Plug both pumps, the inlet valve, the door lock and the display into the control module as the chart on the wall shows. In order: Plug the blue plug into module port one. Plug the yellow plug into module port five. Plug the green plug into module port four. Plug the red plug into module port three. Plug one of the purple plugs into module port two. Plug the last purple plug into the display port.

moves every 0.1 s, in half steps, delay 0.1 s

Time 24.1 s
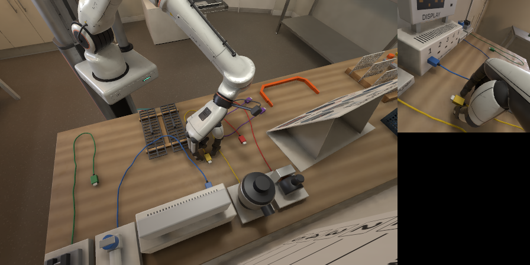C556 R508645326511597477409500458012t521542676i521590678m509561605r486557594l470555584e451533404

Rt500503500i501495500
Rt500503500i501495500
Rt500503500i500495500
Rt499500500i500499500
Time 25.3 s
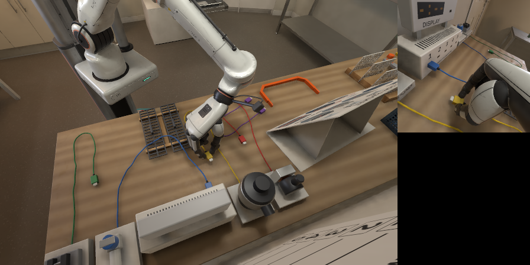C556 R508639326511597477409500458003t521547676i525582678m509561597r486557586l470557577e450532405

R500406478500502500500m500500496r499501496l500501497
R500404473501504502500m500500496r499501496l500501497
R500404473
R499404471500502500500m500501497r500502498l500501499
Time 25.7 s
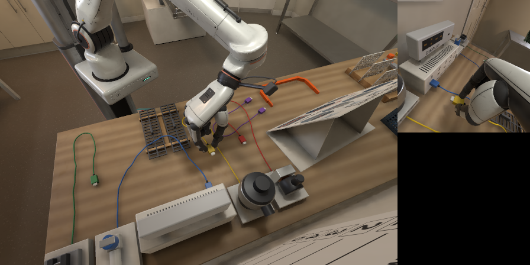C556 R508619321510597477409500459003t521547676i522582678m509562591r486559581l469558573e446528405

R498404470
R484416468498504501500i504477491m500502498r500502499
R458436460
R432464456500504500500
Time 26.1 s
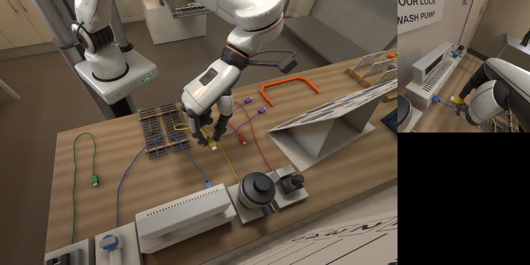C556 R506600315510597477408500461004t521547676i522582678m510564589r486561580l469559572e443527404

R415494457
R408514462500504500500
R407518465
R409520464498502501500
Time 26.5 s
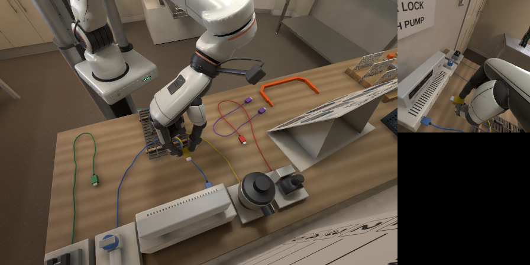C556 R488600305510597477407501463004t521547676i522582678m510564589r486561580l469559572e435522403

R410526466498504501500
R418540469
R430560476
R445576482498504501500
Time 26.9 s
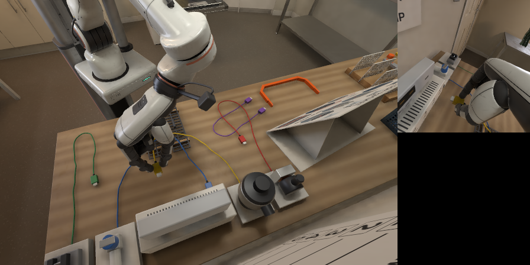C556 R469609297509597477406501465004t521547676i522582678m510564589r486561580l469559572e425518402

R456586488
R468586484500504500500
R480580477t505523493
R492564470
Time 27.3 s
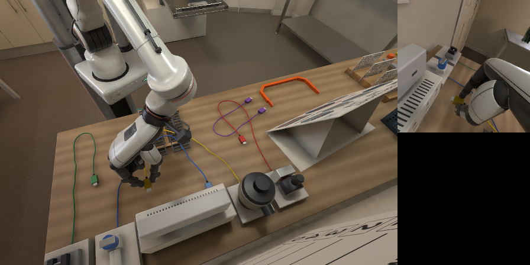C556 R462626294509597476406501467004t521547676i522582678m510564589r486561580l469559572e426520398

R504542467
R508522471
R507510479
R503502488
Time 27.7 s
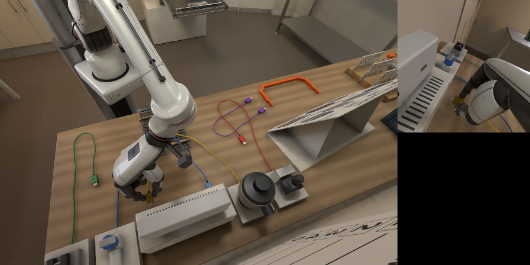C556 R463635286509597477405501467004t522547676i522582678m510564589r486561580l469559572e430527390

hold
R500498500
hold
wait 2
R497498499498498501500t503525492i504475490
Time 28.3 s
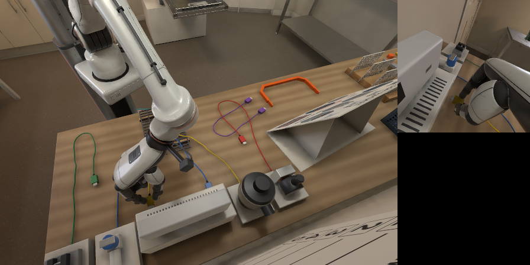C556 R463635286509597476406501467004t522547676i522582678m510564589r486561580l469559572e431527389

R498496496497496499500
R500496496499496498500
R499496494
R501498493
